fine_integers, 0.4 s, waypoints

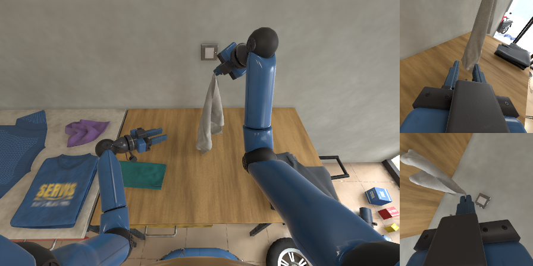R 689 -69 1285, 59 39 -70, 41 60 68, 2. L 588 167 1035, 54 -78 -30, -82 -57 0, 34. Base. Head 0 52. Camera 106 0 1656, 62 0 -78, 0 -100 0
68889,-6935,128543,8825,23843,8509,172,58828,16696,103527,19249,-10084,14055,3400,0,0,0,-10,9024

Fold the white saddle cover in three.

69041,-6716,128708,6814,23787,5254,30,58825,16690,103529,19249,-10085,14054,3400,-7,1,0,-30,9028
